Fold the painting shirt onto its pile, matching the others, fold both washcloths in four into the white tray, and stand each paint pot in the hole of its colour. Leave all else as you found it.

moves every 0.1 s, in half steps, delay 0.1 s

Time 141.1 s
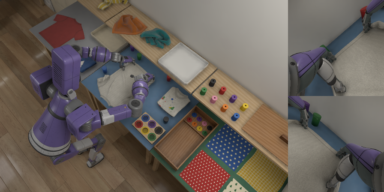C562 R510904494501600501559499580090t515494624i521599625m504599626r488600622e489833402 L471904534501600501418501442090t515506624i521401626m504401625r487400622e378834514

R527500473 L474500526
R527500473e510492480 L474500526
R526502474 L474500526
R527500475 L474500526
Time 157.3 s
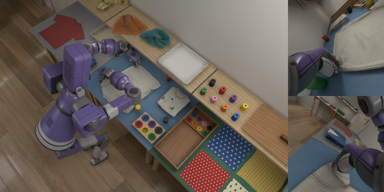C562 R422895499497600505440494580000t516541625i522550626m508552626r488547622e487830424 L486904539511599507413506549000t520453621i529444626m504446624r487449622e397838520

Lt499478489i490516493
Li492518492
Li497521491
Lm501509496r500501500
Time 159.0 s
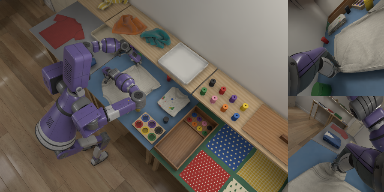C562 R431885494493599510441487579000t516541625i522550625m508552626r488547622e495825413 L488897535506599513414498551000t515452621i524444626m503445626r487451622e398833521

R546486459507498507500 L516490477509504509500e522476493
R545492458507498507500 L516492477510504507500
R542498459508498506500 L517496480508504506500
R540506457508498506500e516506433 L517500480507504507500
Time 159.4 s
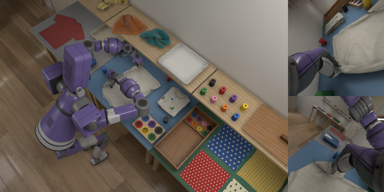C562 R440882486488598516440480578000t516541625i522550625m508552626r488547622e501825399 L491895531501598519416490553000t515452621i524444626m503445626r487451622e402829520

R537514458507498507500e512510435 L516504482507502507500
R537520458507498507500 L516504482507502507500
R536524457507498505500 L513506482507504507500
R536524460507500505500 L513506482505504506500
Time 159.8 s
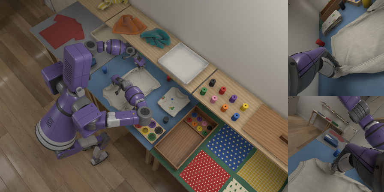C562 R448884477483596522440473576000t516541625i522550625m508552626r488547622e503828385 L494895527496597524418484554000t515452621i524444626m503445626r487451622e407827517

R536526460505500506500 L514508483505502506500
R533528460507500507500 L513510485507502505500
R531532463508498506500 L513510485505502503500
R528536464507500505500 L509512487505502503500
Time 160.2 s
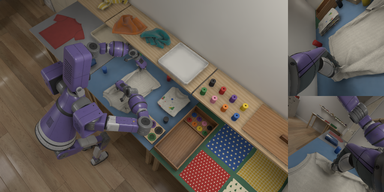C562 R455889469479594526442467574000t516541625i522550625m508552626r488547622e502834372 L497897524493596528420478555000t515452621i524444626m503445626r487451622e412827514

R527540465507500505500 L509514487504502505500
R525540469507500505500 L508514489505502503500
R520534475505500503500 L508512489503502502500
R513522485503500502500 L505508493
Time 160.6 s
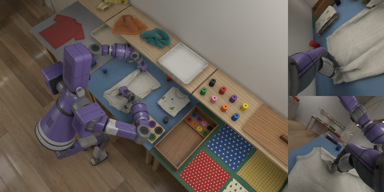C562 R460897462476592531443461572000t516541625i522550625m508552626r488547622e499842362 L499899521491594531421474555000t515452621i524444626m503445626r487451622e416828511

R506510492
Re501498498 L500502500502500501500
R500500500
hold
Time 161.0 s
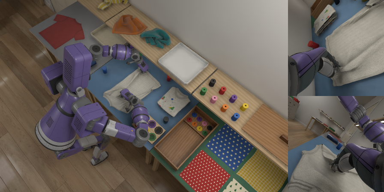C562 R462899460475591532443459572000t516541625i522550625m508552626r488547622e498844359 L499901520490594533422472556000t515452621i524444626m503445626r487451622e417829510

hold
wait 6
Rt503533484i497481491m497489494r500501500 Lt503480490i496519491m502510495
Rt502518491i498493496m497496496r499507500 Lt502494496i497510495m501503497r500493500
Rt500496498i499509500m497509499r500515500 Lt500512502i498496498m501493499r500485500
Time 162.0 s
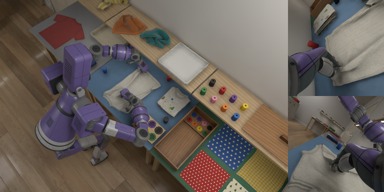C562 R462900460475591532443460572000t515541625i522550625m508552626r488547622e498844359 L499901520490594533422472555000t515451621i524444626m503445626r487451622e417829510

Rt500485499i500517500m498514499r500516500 Lt500522503i498490499m500489499r500482500
Rt501483500i500518500m498514500 Lt501525505i498489500m501489500r500488500
Rm499510500r500508500 Lr500494500
Rt500495500i500504500m500504500 Lt500506501i499497500m500498500r500498500
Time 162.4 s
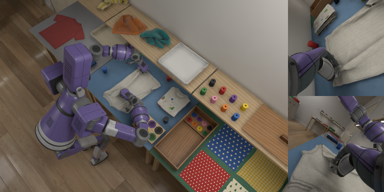C562 R462900460475591532443460572018t515531624i521564625m504564625r487563622e498844359 L499901520490594533422472555019t515469624i522435625m504435625r487434622e417829510

Rm500501500 Lt499500500
Rt500501500m500499500 Lt500498500
Ri500499500
L500498500
R500496500 L500496500
